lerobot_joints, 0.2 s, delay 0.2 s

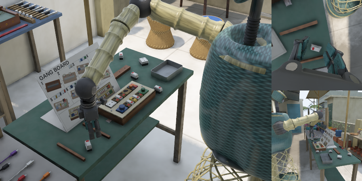R joints 107 -4 66 95 -73 -67 42, 590 277 898, -2 -3 -100, -75 66 -1, 58. Torso joints 640. Base. Camera -111 1146 1905, 39 -71 -59, -88 -47 -2
{"j1.pos": 106.7, "j2.pos": -3.5, "j3.pos": 66.5, "j4.pos": 94.9, "j5.pos": -72.6, "j6.pos": -67.0, "j7.pos": 42.1, "grip.pos": 51, "t1.pos": 640.4, "forward.pos": 0.0, "left.pos": 0.0, "turn_left.pos": 0.0}

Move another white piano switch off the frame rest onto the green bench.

{"j1.pos": 105.5, "j2.pos": -4.5, "j3.pos": 66.0, "j4.pos": 93.6, "j5.pos": -73.7, "j6.pos": -65.3, "j7.pos": 43.2, "grip.pos": 51, "t1.pos": 641.7, "forward.pos": 0.1, "left.pos": 0.0, "turn_left.pos": 0.0}
